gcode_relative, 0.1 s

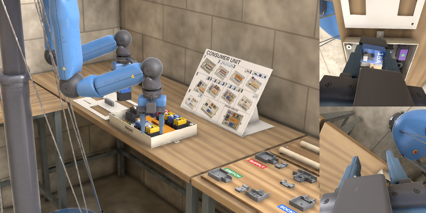R 336 -393 143, 0 0 -100, -94 35 0, 54. L 338 91 138, 0 1 -100, 98 18 0, 43. Base. Camera -96 -1998 850, 26 90 -35, 96 -27 0

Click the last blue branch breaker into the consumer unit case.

T2 G91 G1 X2.8 Y-29.1 Z-0.3 A0.0 B0.1 C1.9 S33.2
